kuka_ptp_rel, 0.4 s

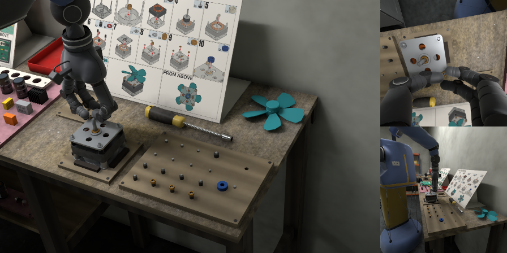R joints 111 15 -108 117 -70 13 56, 605 61 62, -1 0 -100, -70 71 0, 0, tips 0 -11 159, 15 12 161, -15 4 157. Torso joints 575. Camera 787 -917 766, 2 79 -62, 99 -9 -7

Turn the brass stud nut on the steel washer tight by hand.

PTP_REL {A1 -0.05, A2 -0.05, A3 0.10, A4 0.15, A5 -0.36, A6 -0.47, A7 8.59}
